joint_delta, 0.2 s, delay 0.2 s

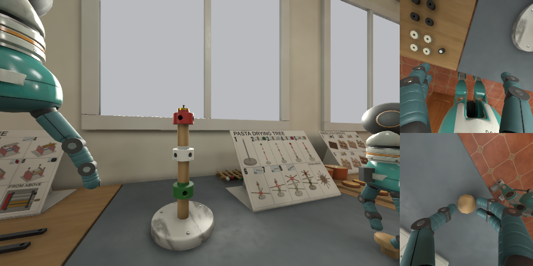R joints 88 125 -110 121 -84 60 54, 224 -531 47, -1 0 -100, -70 71 1, 36, tips 0 -27 146, 12 26 147, -12 26 147. L joints 101 47 -70 102 -78 93 -13, 418 63 192, 0 0 -100, 0 -100 0, 126, tips 0 75 145, 12 -74 147, -12 -74 147. Torso joints 485. Base. Head -31 0. Camera 186 -46 254, 86 -51 0, -51 -86 0

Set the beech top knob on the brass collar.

R484481481493488464507480t500513496i500490498m500491498 L500499499499500500500500 B500500500
